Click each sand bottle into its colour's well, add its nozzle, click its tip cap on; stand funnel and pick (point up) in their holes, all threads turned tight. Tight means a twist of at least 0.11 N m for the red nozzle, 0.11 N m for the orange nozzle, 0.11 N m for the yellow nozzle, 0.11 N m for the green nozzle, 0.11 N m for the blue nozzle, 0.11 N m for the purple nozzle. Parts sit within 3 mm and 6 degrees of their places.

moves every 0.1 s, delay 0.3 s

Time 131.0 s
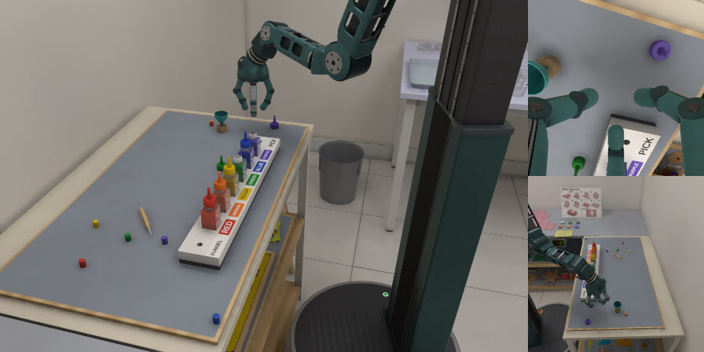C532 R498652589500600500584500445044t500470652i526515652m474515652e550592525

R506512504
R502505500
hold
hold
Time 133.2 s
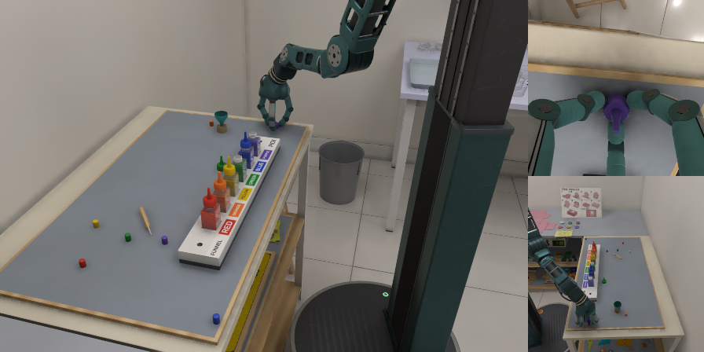C532 R508669596500600500577500436027t500479653i518511653m480511653e551591530

R494478488499491498500t500510495i486492492m512493493
R488476476497482497500t500516493i480488488m518490489
R484479468496476496500t500512495i485491492m515491492
R484483467496473496500t500513494i483490491m516491491
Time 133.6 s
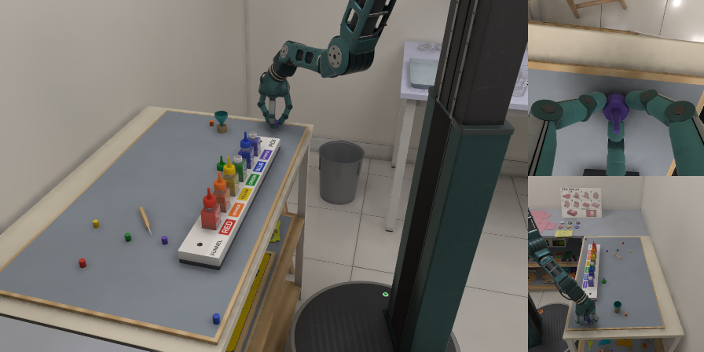C532 R508665596501600500579500438023t500480652i517510653m483510653e552591528

R485486467497472497500t500515493i481489489m518489490
R487487468497472498500t500516492i479487487m520488488
R488487468497472499500i480487488
R489486469497472500500i480487488
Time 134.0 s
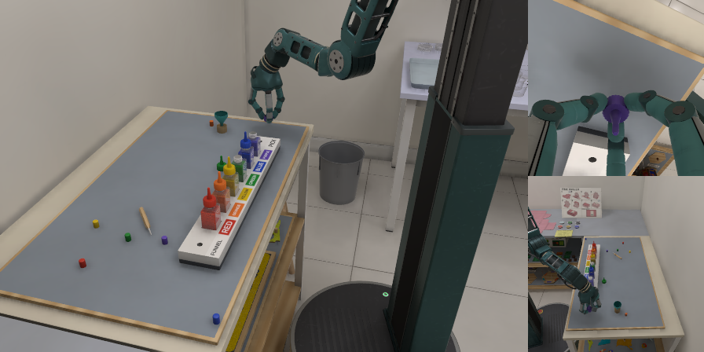C532 R502657583507600497595493469021t500481652i516509652m483510652e551592524

R490486469498472500500i480487488
R491486470498471501500
R492487470498472501500
R493487471499472502500
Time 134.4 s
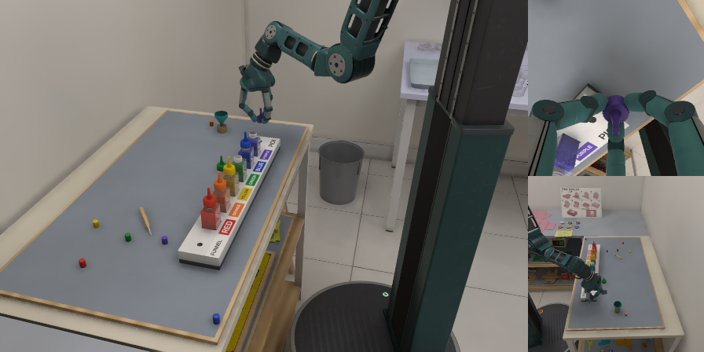C532 R497651570509600497599491509021t500481652i516509652m483510652e551593521

R495488472499472502500
R496488472499472503500
R496488472499472503500i480487488
R497488473499473503500i480487488m520488489
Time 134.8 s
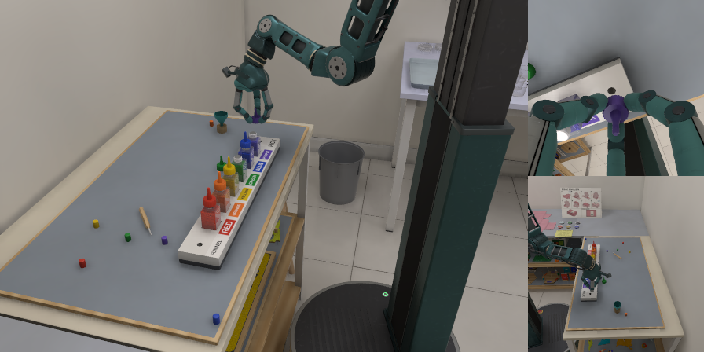C532 R494645558507600500588493548021t500481652i516509652m483510652e550594518

R498490473498473503500i480487488
R499494475498475504500i480487488
R501504484499484502500i480487488
R501513493499493501500i480487488
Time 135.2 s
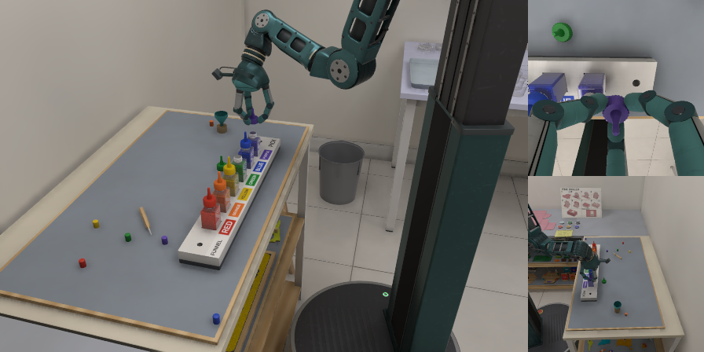C532 R493640547503600502562497578021t500481652i516509652m483510652e550594516

R501513499i480486488
Ri480486488
Ri480486488
Ri480486488
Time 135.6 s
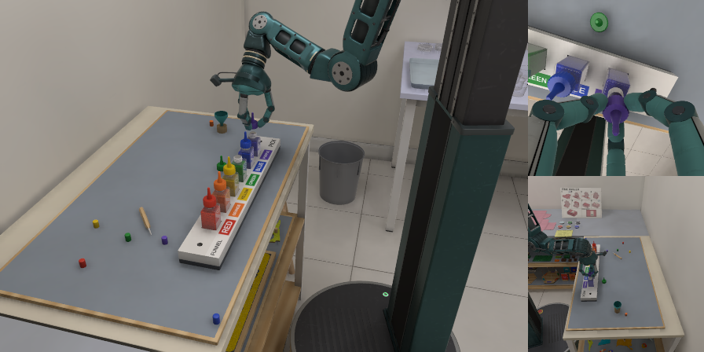C532 R493643541499600500545500589021t500481652i516509652m483510652e551594514

Ri480486488
R500502500500500499500i480486488
R499505500500500498500i481486488
R499508500i481486488
R500510500500502499500i481486488
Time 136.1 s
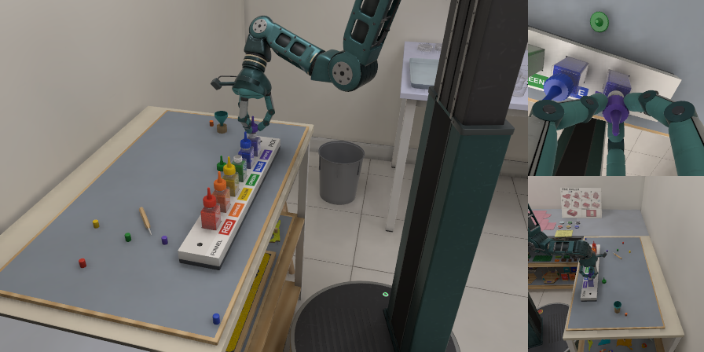C532 R493644541499600500545500589021t500481652i516509652m483510652e551594515

R500507500500511500500i481486488m520488489
R500503500501521500500i481486488
R500501500501530500500i481486488
R500501501500535500500i481486488
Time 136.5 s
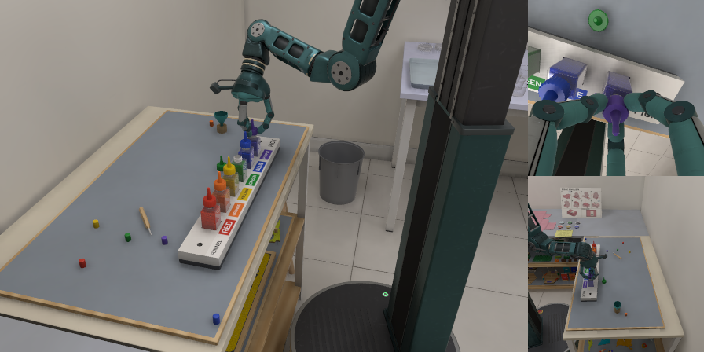C532 R493647541502600500548499588021t500481652i516509652m483510653e551594514

R500501501500538500500i481486488
R500501501500539500500i481486488
R500501500501539501500i481486488
R500501500501539501500i481485488
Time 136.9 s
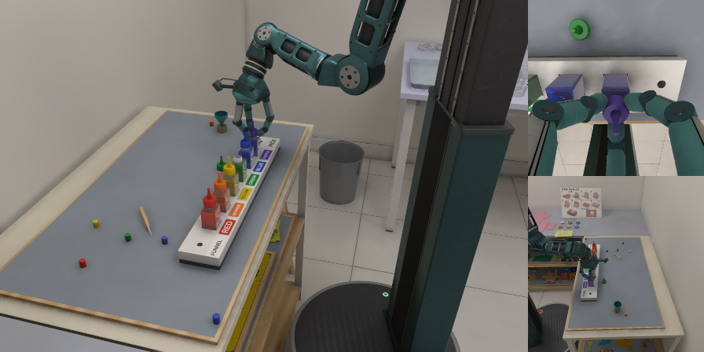C532 R493647541502600499580499560021t500481652i516509652m483510653e557596509

R500501500500538500500i481485488
R500501501500537500500i481485488
R500501500501534500500i481485488
R500500500501528500500i481485488
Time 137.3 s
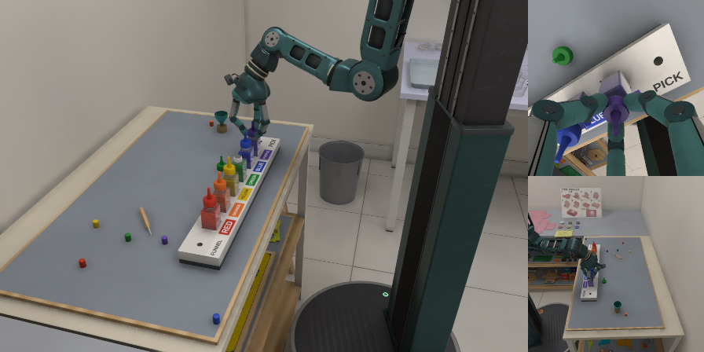C532 R493647541501600499600499509021t500481652i516509652m483510653e563597504

R499500501500517500500i481485488
Ri481485488
Ri481485487
Ri481485487m520488488
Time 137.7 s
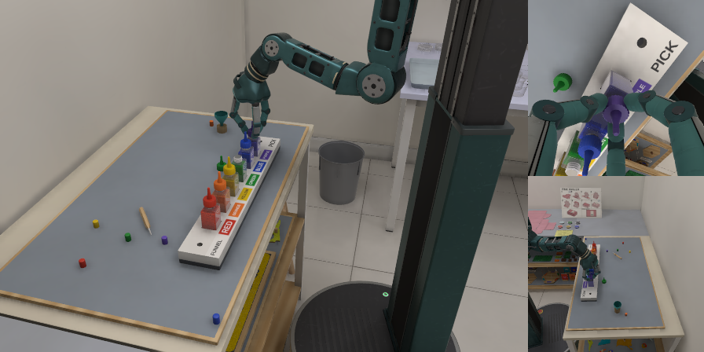C532 R493647541501600498594499466021t500481652i516509652m483510653e565597503

Rt500512495i485488491m515491492
R500500500t500504499i495496498m505497498
Rt500499500i501500500m499500500
Rt500499500
R500498500t500498500i501501500m499501500
R500489501501499500500t500498500i502501500m498501500
R499478502501497499500t500494499i505503499m495503499
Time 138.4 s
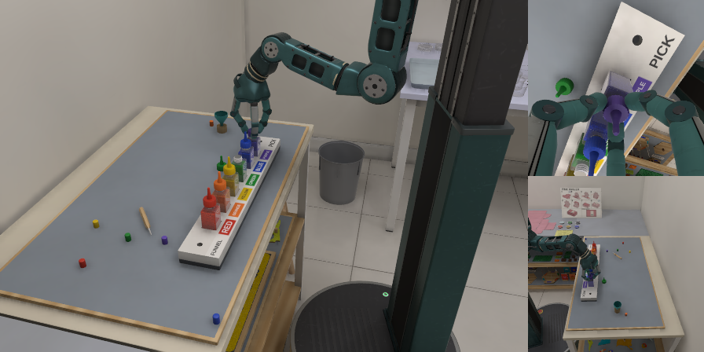C532 R493647541501600498593499464025t500480652i518510653m481511653e565597502

R494471503502490495500t500491500i508505500m491505499
R488472504503480490500t500493500i507504500m493504499
R480487505504468486500m496502500
R474503505503460483500
